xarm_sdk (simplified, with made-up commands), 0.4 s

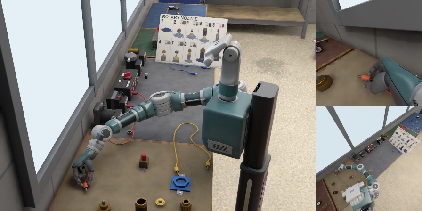R 496 398 18, -48 49 -73, 73 69 -1, 4, tips 15 34 123, 16 60 124, 7 45 63, -10 42 56, -22 42 51. Base. Camera -312 1356 1128, 38 -77 -52, -89 -45 0
arm.set_servo_cartesian([495.7, 398.4, 18.2, -179.0, -43.2, 132.8])
arm.set_gripper_position(35)
arm.move_thumb(15.4, 33.6, 123.2)
arm.move_index(15.7, 60.4, 124.2)
arm.move_middle(6.6, 44.8, 62.8)
arm.move_ring(-9.8, 42.3, 56.3)
arm.move_little(-22.0, 41.8, 51.1)
base.move(0.0, 0.0, 0.0)

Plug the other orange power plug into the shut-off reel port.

arm.set_servo_cartesian([469.7, 353.9, 97.0, -179.1, -43.1, 131.2])
arm.set_gripper_position(0)
arm.move_thumb(16.6, 43.6, 120.1)
arm.move_index(16.9, 51.5, 121.3)
arm.move_middle(6.6, 44.9, 62.6)
arm.move_ring(-9.9, 42.6, 55.9)
arm.move_little(-21.5, 41.6, 51.2)
base.move(0.1, 0.0, 0.0)
